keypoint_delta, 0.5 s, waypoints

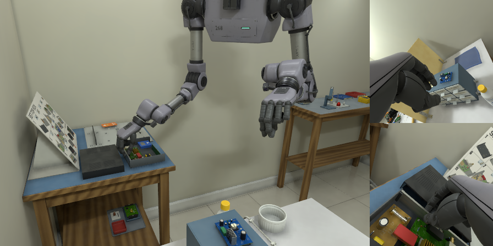R -258 530 1059, -9 100 -3, -84 -9 -53, 2, tips 15 38 125, 21 56 125, 5 54 126, -12 43 55, -28 40 51. L 240 274 682, -10 93 -36, 64 33 69, 18, tips 15 -30 124, 22 -64 126, 5 -63 125, -11 -40 66, -27 -38 60. Base. Camera 566, 0 34 94, 100 -1 0

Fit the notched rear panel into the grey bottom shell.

R500500500512502507488499492t500493499i501507500m500509499r500498507l500499503 L500500500503501503497498497t500500500i500500500m500500500r500500500l500500500 B500500500
